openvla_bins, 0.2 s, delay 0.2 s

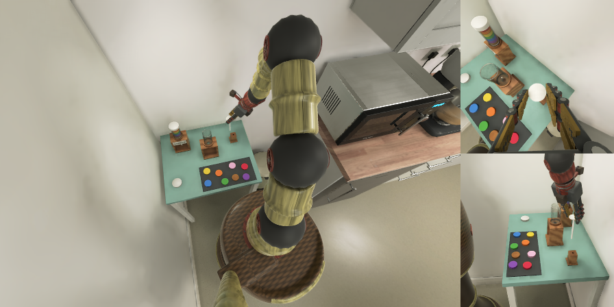R 5 -196 1047, -40 20 89, 52 -76 40, 41. Camera 1086, 0 -47 -88

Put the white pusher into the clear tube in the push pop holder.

104 129 97 127 127 125 73
